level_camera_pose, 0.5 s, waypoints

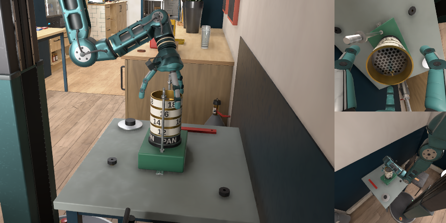R 10 338 1016, 0 100 0, -40 0 92, 148, tips 0 -84 152, 72 42 153, -73 42 153. Base. Camera 561, 1 36 93, 100 -4 0
R503585504500600500460500592148t500500500i500500500m500500500 B500500500

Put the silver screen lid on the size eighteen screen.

R507573515512599497470507595110t500517500i480488500m520489500
